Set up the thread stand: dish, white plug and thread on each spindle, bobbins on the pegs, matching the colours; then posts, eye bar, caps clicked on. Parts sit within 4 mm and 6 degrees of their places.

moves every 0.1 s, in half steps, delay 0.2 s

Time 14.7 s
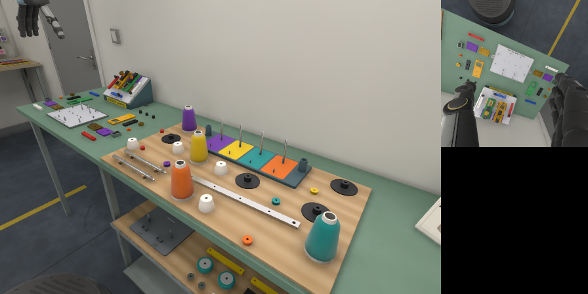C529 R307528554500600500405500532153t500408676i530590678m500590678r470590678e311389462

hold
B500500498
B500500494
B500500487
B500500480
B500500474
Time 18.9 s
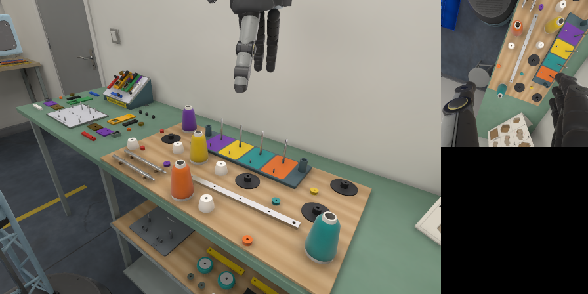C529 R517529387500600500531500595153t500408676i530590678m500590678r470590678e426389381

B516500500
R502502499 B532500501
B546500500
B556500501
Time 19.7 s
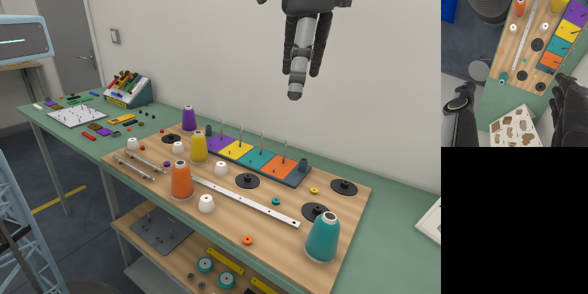C529 R543529377500600500531500595153t500408676i530590678m500590678r470590678e448389373

B520500500
B506500505
B500500517
B499500533
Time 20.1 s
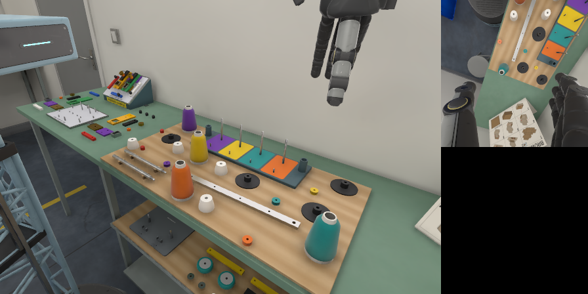C529 R555529373500600500531500595153t500408676i530590678m500590678r470590678e463389368

R500500504 B500500549
B500500560
R498498504 B500500566
R497498502 B500500567
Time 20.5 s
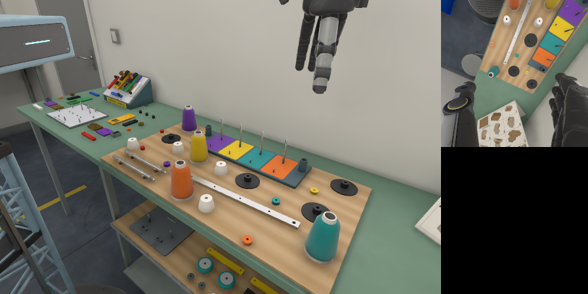C529 R552529393500600501521500598153t500408676i530590678m500590678r470590678e461389376

R500500500 B500500563
B500500554
B500500540
B500500524
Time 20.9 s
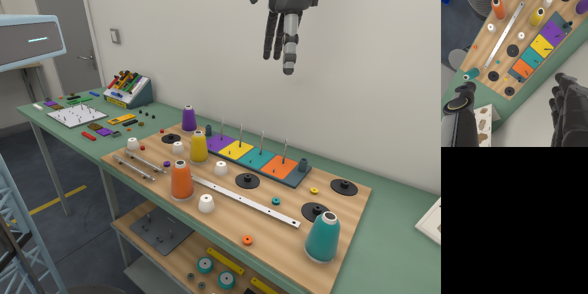C529 R540529427500600500503500600153t500408676i530590678m500590678r470590678e455389394

R503500493
hold
R501500494
hold
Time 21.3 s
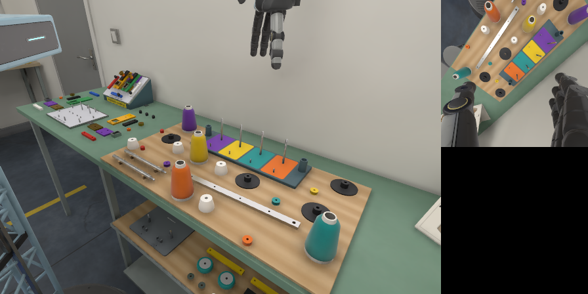C529 R536529437500600500497500600153t500408676i530590678m500590678r470590678e451389401

hold
hold
hold
R511502484500506500500t500503500i500497500m500497500r500497500
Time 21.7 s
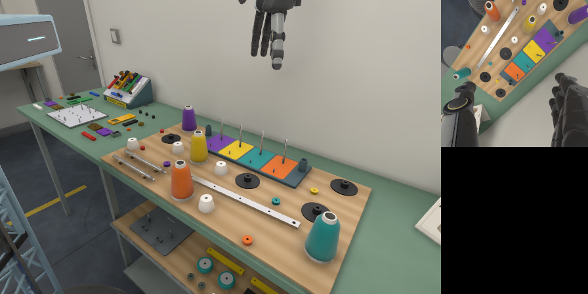C529 R536529436500600500497500600153t500408676i530590678m500590678r470590678e452389400

R521506466500514500500t500506500i500494500m500494500r500494500
R538520444500522500500t500509500i500491500m500491500r500491500
R547534428500528500500t500510500i500490500m500490500r500490500
R554544420500530500500t500509499i500490499m500490499r500490499
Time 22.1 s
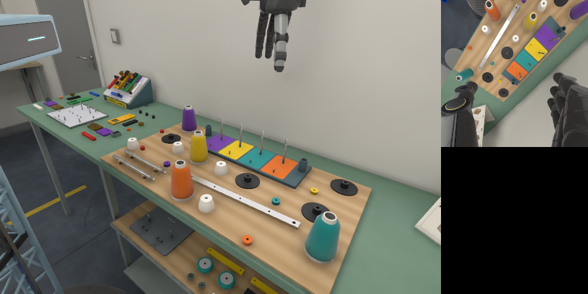C529 R539529432500600500503500600150t500412676i530585679m500585679r470585679e453389400

R552546421500532500500t500508499i500490499m500490499r500490499
R553546422499532498500t500507500i500490500m500490500r500490500
R552548421499532498500t500506500i500490500m500490500r500490500e544538487
R552550421501530497500t500507500i500489500m500489500r500489500e545540486
